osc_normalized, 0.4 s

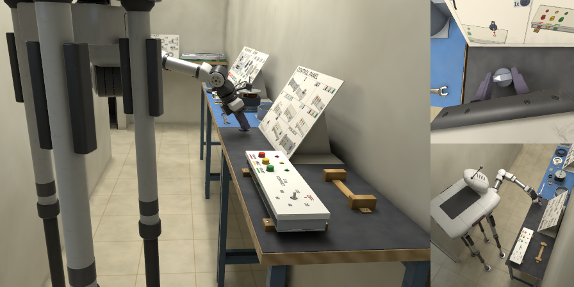R 705 -285 42, 30 -43 -85, -82 -58 0, 39. Base. Camera -611 -528 405, 91 25 -32, 27 -96 3

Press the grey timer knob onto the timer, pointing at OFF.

[-0.260, -0.099, 0.330, -0.001, -0.003, -0.208, 1.00, 0.000, 0.000, 0.000]
